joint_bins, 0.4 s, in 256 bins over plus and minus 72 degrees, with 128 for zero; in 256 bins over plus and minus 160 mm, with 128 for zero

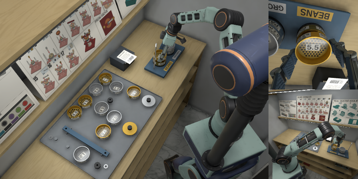R joints 22 56 27 79 -12 44 -60, 652 9 96, 12 23 -97, -88 48 1, 79. Torso joints 386. Base. Camera -323 571 1252, 55 -22 -81, -37 -93 0

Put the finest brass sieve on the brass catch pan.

128 130 127 127 128 126 128 132 128 128 128 128
